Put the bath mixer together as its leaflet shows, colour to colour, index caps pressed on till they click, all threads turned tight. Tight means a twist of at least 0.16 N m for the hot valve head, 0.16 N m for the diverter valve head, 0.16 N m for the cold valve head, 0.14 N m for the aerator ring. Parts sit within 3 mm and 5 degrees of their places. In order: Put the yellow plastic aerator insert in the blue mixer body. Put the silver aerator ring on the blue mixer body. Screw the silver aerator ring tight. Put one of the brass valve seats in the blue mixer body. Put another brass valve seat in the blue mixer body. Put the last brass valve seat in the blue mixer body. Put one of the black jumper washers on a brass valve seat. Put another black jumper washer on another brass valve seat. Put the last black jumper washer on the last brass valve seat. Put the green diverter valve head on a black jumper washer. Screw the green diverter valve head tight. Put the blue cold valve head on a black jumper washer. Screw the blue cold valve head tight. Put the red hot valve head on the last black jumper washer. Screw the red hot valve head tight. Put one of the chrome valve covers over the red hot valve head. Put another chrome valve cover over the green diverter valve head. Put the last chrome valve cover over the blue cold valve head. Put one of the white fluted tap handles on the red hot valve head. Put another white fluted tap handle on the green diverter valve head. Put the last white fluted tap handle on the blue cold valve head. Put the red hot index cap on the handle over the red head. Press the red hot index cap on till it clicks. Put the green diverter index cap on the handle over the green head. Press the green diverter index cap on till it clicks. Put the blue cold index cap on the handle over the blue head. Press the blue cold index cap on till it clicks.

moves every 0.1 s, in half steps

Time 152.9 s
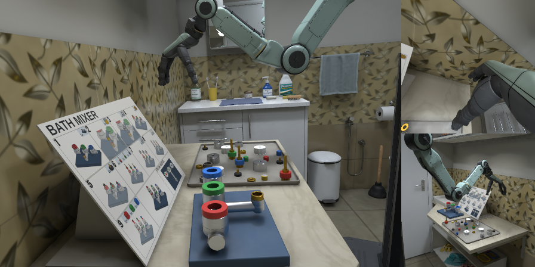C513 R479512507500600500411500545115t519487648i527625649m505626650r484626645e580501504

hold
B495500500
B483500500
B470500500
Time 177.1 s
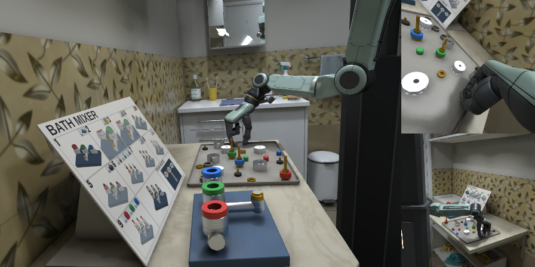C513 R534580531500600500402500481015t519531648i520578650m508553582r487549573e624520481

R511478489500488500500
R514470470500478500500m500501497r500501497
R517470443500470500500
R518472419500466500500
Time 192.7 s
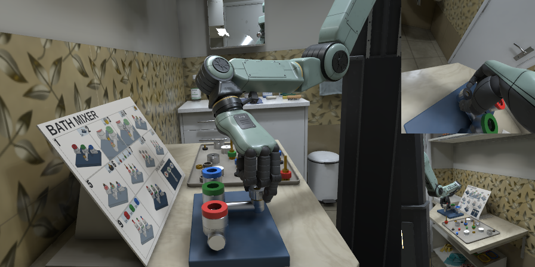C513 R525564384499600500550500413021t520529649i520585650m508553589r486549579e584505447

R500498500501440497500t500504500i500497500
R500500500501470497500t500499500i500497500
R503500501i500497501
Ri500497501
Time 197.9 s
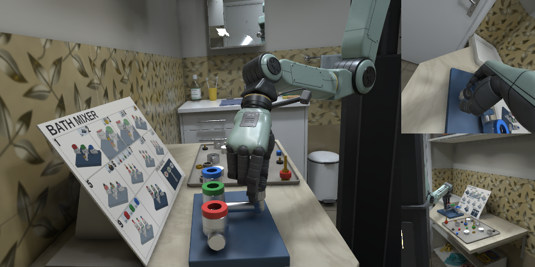C513 R525564384500600500454500411024t520526649i520587650m508552589r486549579e608516456

R500500500500434500500
R500500500500432500500
R498500501499430498500
R500500500499426498500
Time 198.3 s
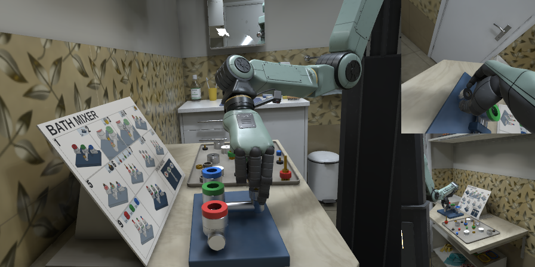C513 R525564384499600500512500401024t520526649i520587650m508552589r486549579e596511452

R500500500502422499500t500503500i500495500
R500500500502422499500t500505500i501493500
R499498498501424497500t500505500i501493500
R500498500501448497500t500501500i500498500
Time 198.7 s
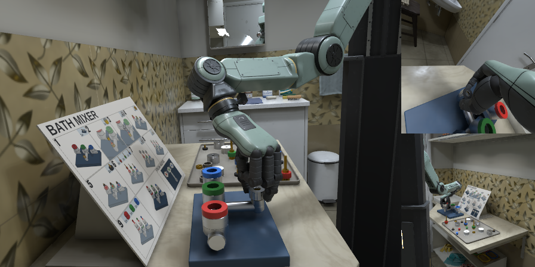C513 R525564384500600499564499423018t520529649i521580651m508552589r486549579e579500444

Rt500504499i500495499m500500499
Rt500509498i501490497m500500497r500500497
Rt501514497i502486496m500500496
R500498500500502500500t501513497m500500496r500500496
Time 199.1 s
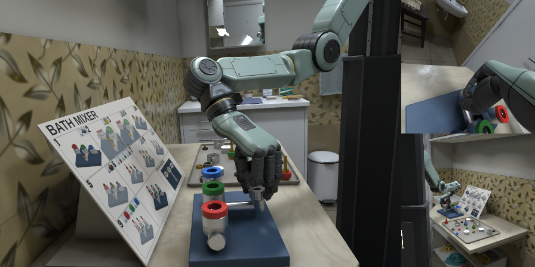C513 R525565384500600500566500425015t519531649i521578650m508552586r486549577e576498442

R500500500500528500500t502515497i502487497m500500496r500500497
R500500500501562502500t502514497m500500496r500500497
R501498502501578502500m500500496r500501497
R501500502500582500500t501511497i501489497m500500496r500501497
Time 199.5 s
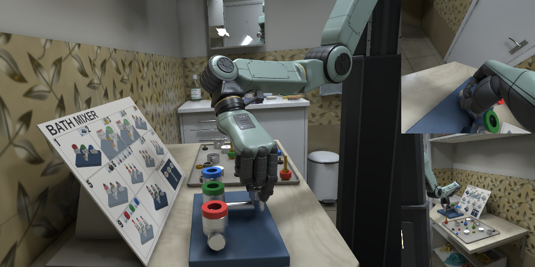C513 R525564384500600501534500406015t519532649i521579650m508552581r486549573e587506448

R500500500500580500500t502509498i501491498m500500496r500501497
R500500500498576501500t502507498i501493498m500500497r500501497
R501500502499574503500t502506499i501494499m500501498r500501497
R503500501501570502500t501506499i500494499r500501498
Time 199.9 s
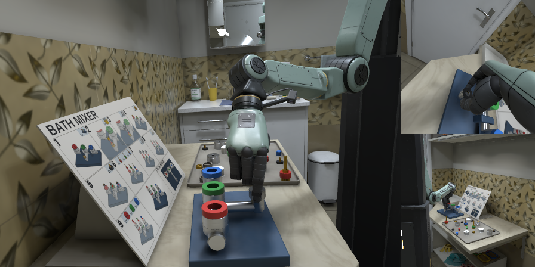C513 R525565384501600500469500405016t519531648i521579650m508553577r486551569e603514454

R502500499501564502500t501508499i500491498
R500500500501560502500t502507499i501492498
R500500500500560500500t502506499i501493498
R503500501500560500500t501504499i500495499m500500501r500500501
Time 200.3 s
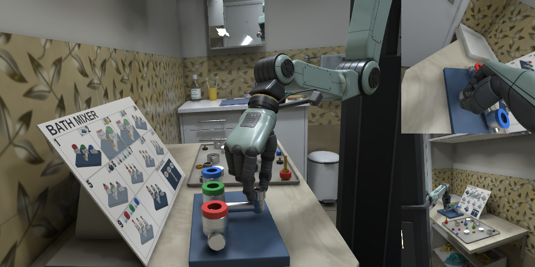C513 R524565384501600500434500425016t519531649i520579650m508553577r486551568e612517456

R503498501501558502500i500496499m500500502r500499502
R502500499501558502500i501495499
R500500500501558502500m500500502
R500500500503558501500t501506499i501492498m500500501
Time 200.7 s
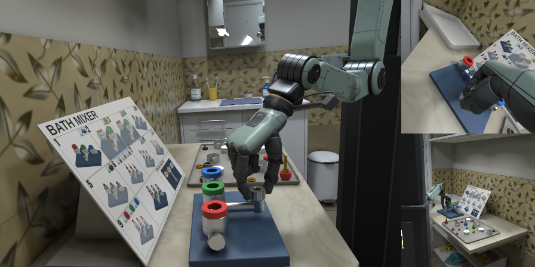C513 R525565384500600499406500467016t519532648i521580650m508553579r486550570e616518456

R502500499502558499500t502507499i501491498m500500499r500501499
R502500499502560499500t502508498i501490497m500501498r500501498
R502500499502566499500m500501498
R502498499502568499500i501490498m500500498
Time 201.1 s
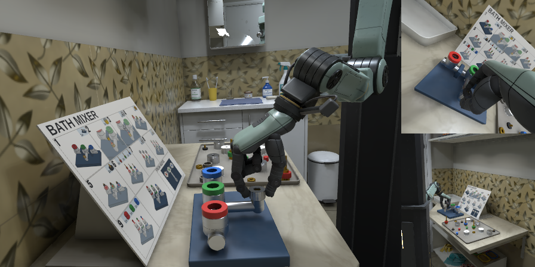C513 R525565384500600499400501508016t520532648i520579650m508554577r486551568e614516449

R502498499503572501500t502511498i502487497m500500499
R502500499502578499500t501513497i502485496
R502498499502580499500
R502498499502582499500t501511498i502487497r500501499
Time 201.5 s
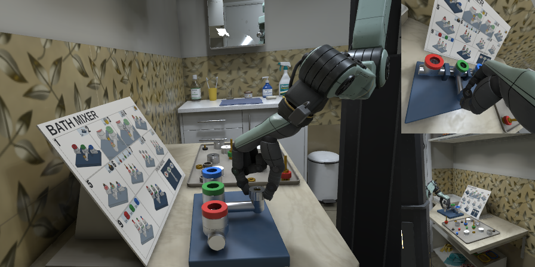C513 R525565384499600499426500567015t520532648i520579650m508554576r486551568e606511436

R502498499502582499500t501510498i502488497
R502498499501560497500t501505499i501494499r500500499
R502498499501528497500t500500499i499500500r500499501
R502498499501488497500t500499500
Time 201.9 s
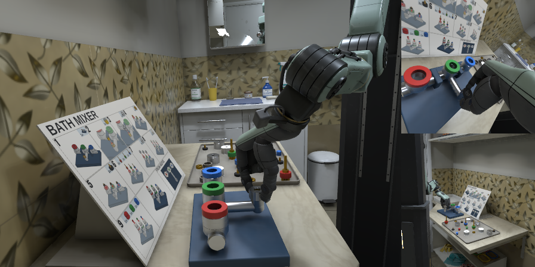C513 R525565384500600500453500588017t520531648i520581650m508554576r486551568e597503426

R500498500502446499500i500500499
R501500502500424500500t500499500i500500499
R501500502500418500500t500498500i500501500
R500500500500418500500t500495500i499504500m500500501r500500501
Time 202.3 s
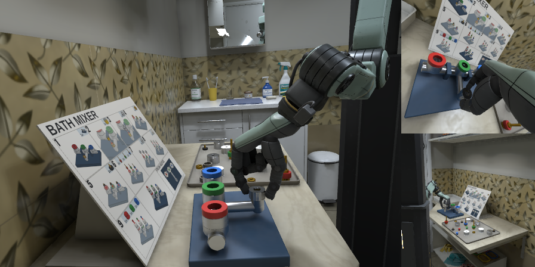C513 R525564384501600501413500549020t520530648i520583650m508554576r486551568e606511437

R500500500498422501500t500496500i499505500m500499506r500498505
R500500500498426501500i500503500m500498509r501497508
R500500500498430501500m500499509r500498508
R500500500498434501500m500500503r500500505
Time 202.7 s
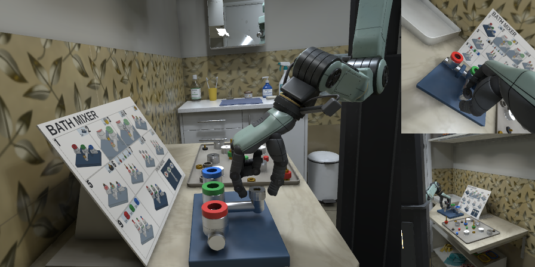C513 R525564384501600501400501495024t520526648i520587650m508552586r486548577e614516449

R500500500498438501500m500500503r500500503
R500500500498440501500m500500503
R498500501498442501500r500500501
R498500501498444501500m500501502
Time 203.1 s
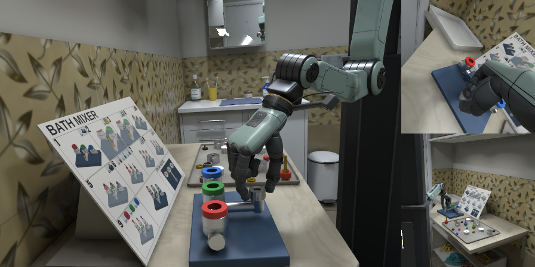C513 R525564384500600501413500451024t520526648i520587650m508552589r487548579e616518456

R500500500497444499500
R500500500499442498500
R498500501500442500500
R498500501500442500500
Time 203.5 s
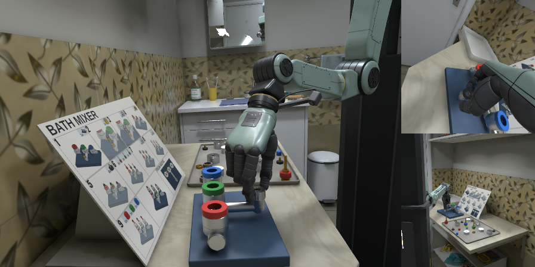C513 R525565384500600501442500419024t520526648i520587650m508553589r486548579e612517456

R500500500499440498500
R500500500499436498500
R500502500500434500500
R500500500500432500500
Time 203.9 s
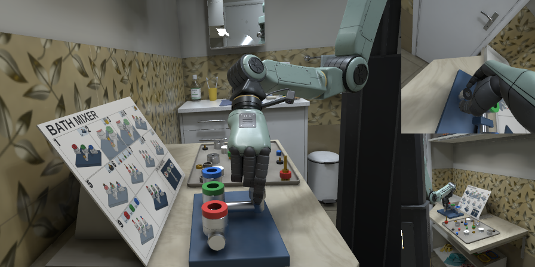C513 R525565384499600500488500401024t520526648i520587650m508553589r486548579e602514454

R500500500501428497500
R500500500501424497500t500499500
R500500500502422499500t500503500i500496500
R500500500502422499500t500504500i500495500
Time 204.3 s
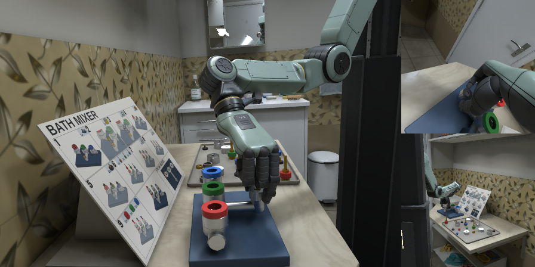C513 R525565384499600500545500411022t520527648i520585650m508553589r486548579e586506448

R500498500501428497500i500495500
R500498500501458497500t500503500i501496500
Rt499503500i500497500
Rt500501500i500497499
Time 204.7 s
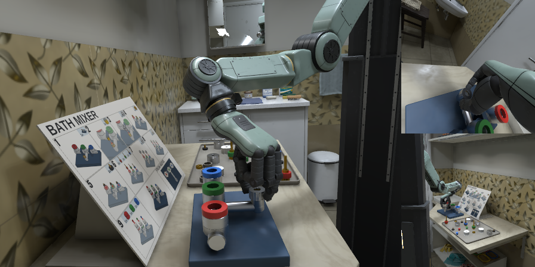C513 R525565384500600500567500425017t519530648i520580650m508553589r486548579e576498442

R503498501500500500500t501507499i501492498m500500497r500500497
Rt501513497i502487496m500499496r500500496
R500500500500508500500t502517495i503484495m500500496
R500500500500536500500t502520494i503481494m500500496r500500497
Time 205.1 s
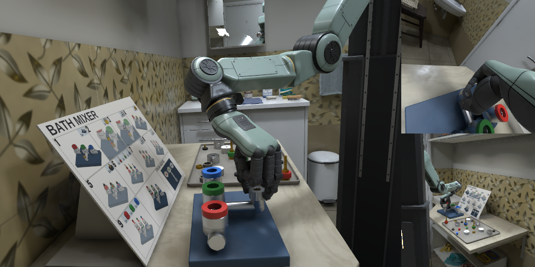C513 R525565384500600500562500421015t520531648i521578649m508553585r486548576e577499442

R500500500500564500500t502521494i503481494m500500496r500500497
R501500502501578502500t503522494i503480494m500500496r500500497
R501500502501580502500t503523493i503478493m500500496r500501497
R500500500500580500500t504523494m500500496r500501497
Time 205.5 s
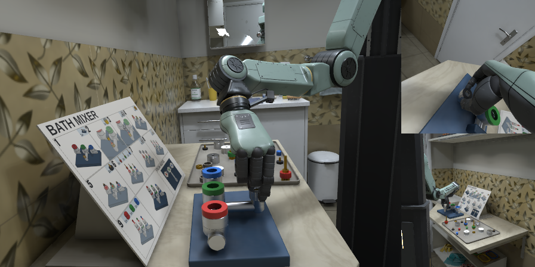C513 R525565384501600500508500400014t518532648i521578649m508553580r486549571e592509450

R500500500500576500500t505522494i503479493m500500497r500501497
R501500502501572502500t505521494i503481494m500501497r500501497
R501500502501568502500t504519495i502482495r500501498
R503498501501562502500t504517496i502483496r500502498
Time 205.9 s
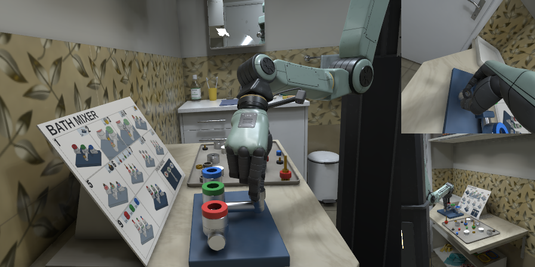C513 R524565384501600500460501408015t519532648i521578649m508554576r486550568e606516455

R503500501501560502500t504516496i502484496
R500500500501560502500t503514497i502485496
R502500499501558502500t503512497i502488496
R503500501501556502500t502510498i501490497
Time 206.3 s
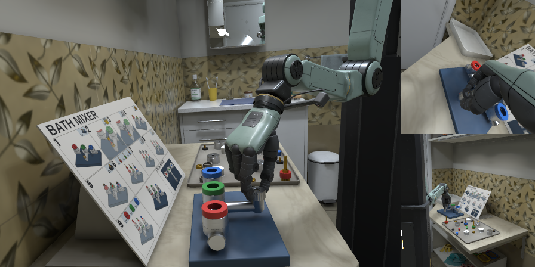C513 R525565384500600499421500439015t519532648i520579650m508554576r486552567e614518457

R503500501502556499500t503508498i501492498
R502500499502558499500t503510498i502489498
R502500499503560501500t503513497i502485496
R502500499503560501500
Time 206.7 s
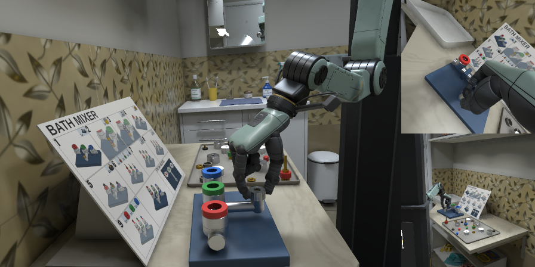C513 R525564384500600499402500480015t520532648i520579650m508554576r486552567e616518454

R502500499502560499500i502486496
R502500499502564499500t502512497
R502500499502570499500t502511497i502487497
R502500499504574498500
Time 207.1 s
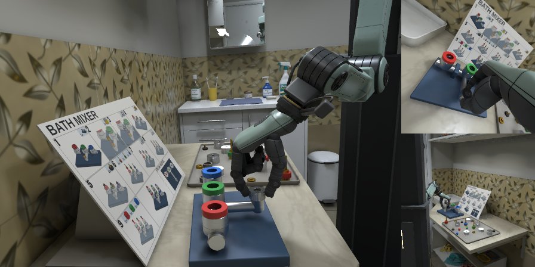C513 R525565384500600498405500531015t520532648i521579650m508554576r486552567e612515446

R502500499504578498500
R502500499504580498500
R502500499503582497500
R502498499501580497500t502510498i501489497
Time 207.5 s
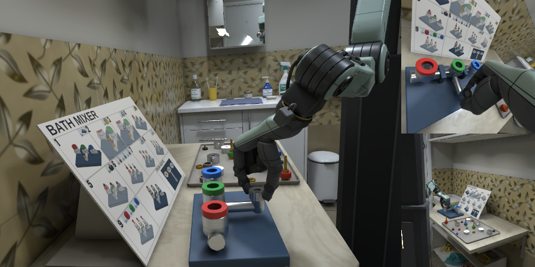C513 R525565384500600499440501580015t520532648i521579650m508554576r486552567e602507431

R502498499502554499500t501504499i501495499
R502498499504522498500t500499500i500501500
R502498499501478497500
R502500499501440497500
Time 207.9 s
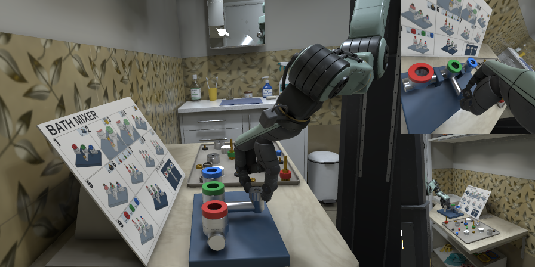C513 R525565384500600500442500581018t520531648i520581650m508554576r486552567e599504427

R503500501500422500500t500499500i500500499
R500500500500418500500t500497500i500501500
R500500500500418500500t500496500i500503500
R500500500498422501500t500498500i500503500
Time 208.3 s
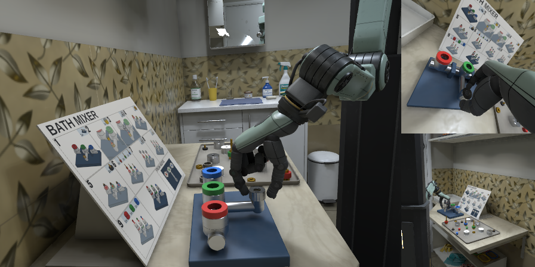C513 R525564384501600501405501532022t520528648i520584650m508554576r486552567e609513441

R500500500498428501500t500499500
R500500500498432501500t500499500m500499505r500498505
R500500500498436501500i500501500m500500507r500498506
R498500501498440501500m500500507r500499506
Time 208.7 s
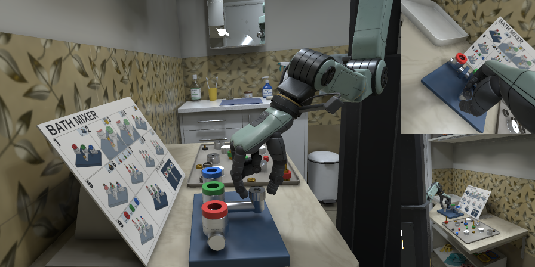C513 R525564384500600501401500487023t519527648i520585650m508553581r486550571e615517452

R498502501498440501500i499501500m500500507r500499507
R500502500498440501500m499499506r500499506
R500500500500444500500r500499504
R500500500499444498500t500499500m500500502r500499502
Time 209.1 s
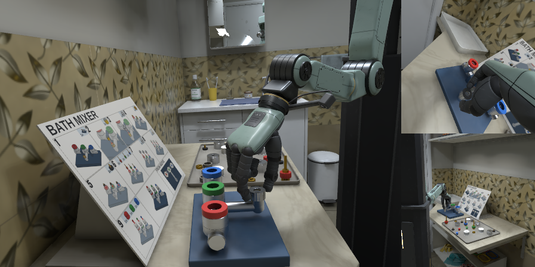C513 R525564384500600501420500441023t519527648i519587650m508552588r486549579e615518456

R500500500497442499500
R498500501498442501500
R500500500500442500500m500500501
R500500500501440497500
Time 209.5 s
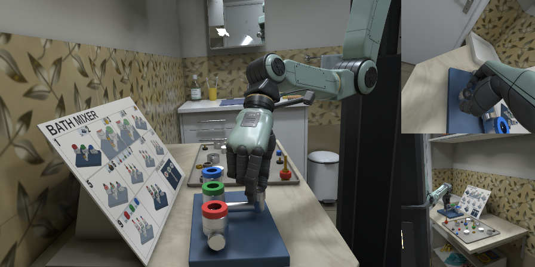C513 R525564384499600500454500411024t519526648i519587650m508552589r487548580e610517456

R500500500501436497500
R500500500499432498500
R500500500499430498500
R500500500500426500500
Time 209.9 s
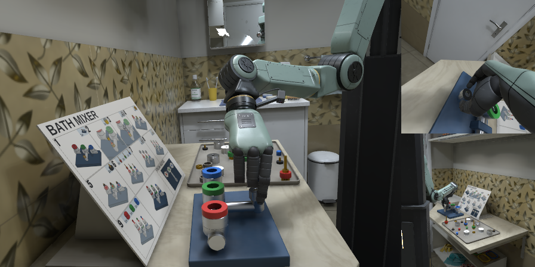C513 R525564384500600500505500400024t519526648i519587650m508552589r487548580e597512453

R500500500502424499500
R500500500501422497500t500503500i500496500
R500500500501422497500t500506501i501493501
R500500500502434499500t500509501i501490501
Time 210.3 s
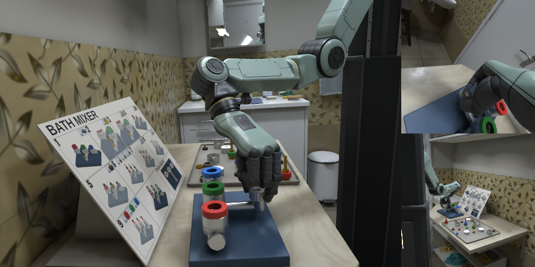C513 R525565384500600499559500420018t520529649i520582651m508552589r487548580e581502445

R500498500502464499500t500503500i500496499
Rt501510497i502491496m500500497r500501497
Rt501519494i503482493m500499496r500500496
Rt502523493i503479493m500500496
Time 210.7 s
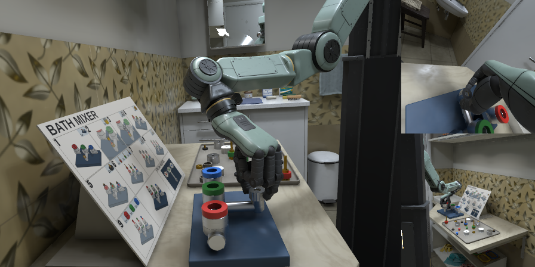C513 R525565384500600500567500426014t519532648i521579649m508552586r487548576e576498442

R500498500500514500500t503524493i503478494m500500496r500500497
R500498500500544500500t503524493m500500496r500500497
R501498502500568500500m500500496r500500497
R501498502500578500500m500500496r500501497
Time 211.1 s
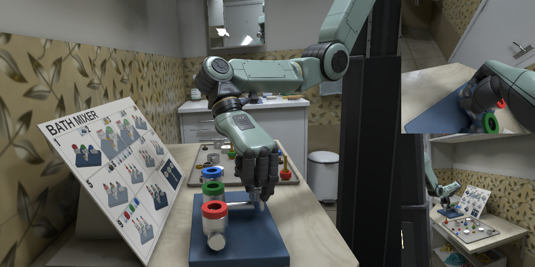C513 R525565384501600500535500406014t519532648i520578650m508552581r487548573e584504447

R503500501501580502500i504478493m500500496r500501497
R502500499501576502500
R502498499500572500500m500501497r500501497
R503498501500570500500
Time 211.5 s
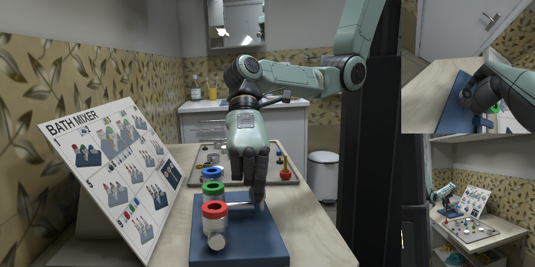C513 R524565384501600500478500402014t518532648i521578650m508553577r486550569e600513453

R503498501501566502500
R502498499501562502500m500501499r500502499
R502498499501560502500
R503498501501560502500
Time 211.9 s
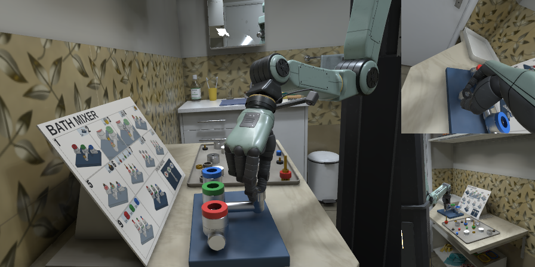C513 R524565384501600500435500424015t518532648i521579650m508554576r486552567e611517456

R502498499501558502500
R502498499503558501500t505524493
R502498499502558499500
R502498499500558500500
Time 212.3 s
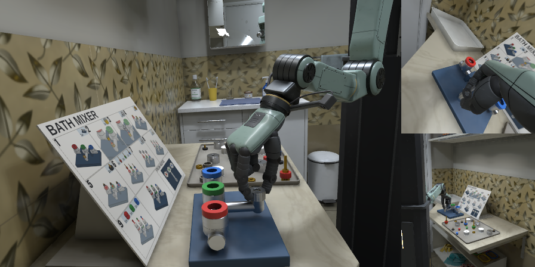C513 R524565384501600499409500459015t519532648i521579650m508554576r486552567e615518456

R502498499503558501500
R502498499503560501500
R502498499502562499500
R502498499502566499500
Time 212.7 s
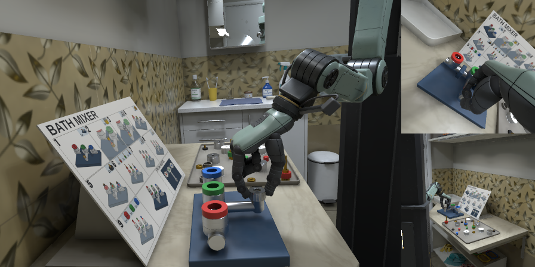C513 R524565384500600499400500498015t519532648i522579650m508554576r486552567e615517451

R502498499502570499500
R502498499502574499500t507524493
R502498499504578498500
R501498497504582498500
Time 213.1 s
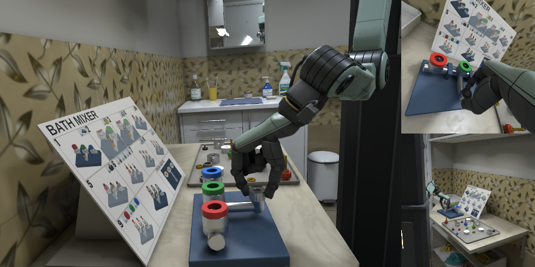C513 R525565384499600499419500558014t516533648i522578650m508554576r486552567e608512439

R502498499501584497500
R502498499501582497500t511523493
R503498501504554498500
R504498500504522498500t515523493i501478492
